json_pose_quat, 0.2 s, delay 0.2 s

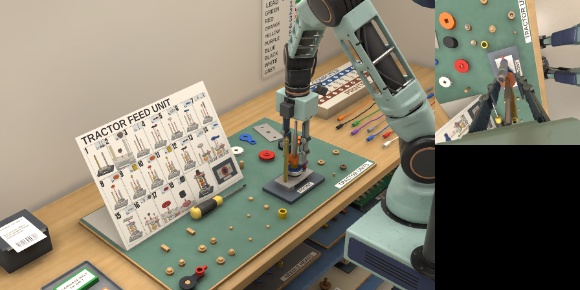R 421 -81 921, 0 1 -100, -100 0 0, 40. Base. Camera -379 981 1748, 62 -60 -52, -71 -70 -4
{"arm": {"position": [0.421, -0.081, 0.921], "rotation": [0.000, -0.707, 0.707, 0.003], "gripper": 0.040}, "base": [0.000, 0.000, 0.000]}

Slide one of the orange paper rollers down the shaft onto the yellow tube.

{"arm": {"position": [0.421, -0.081, 0.920], "rotation": [0.000, -0.707, 0.707, 0.004], "gripper": 0.054}}
